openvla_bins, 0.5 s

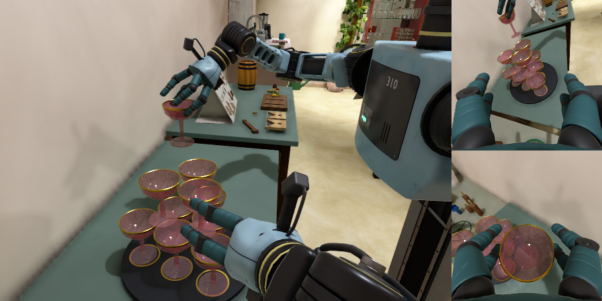R -121 -120 732, -70 71 -7, -47 -38 80, 76, tips 19 -46 131, 19 46 131, -19 47 131, -19 -48 131. L 17 109 406, -27 -1 96, 91 31 26, 112, tips 19 66 131, 19 -66 131, -19 -66 131, -19 66 131. Base. Camera 544, 2 -91 -42

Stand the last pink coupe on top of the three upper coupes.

146 155 43 128 91 109 175 128 128 128 128 128 128 128 127 128 128 130 127 128 128 128 128 128 128 255 128 128 128 128 128 128 128 128 128 128 128 128 128 128 128
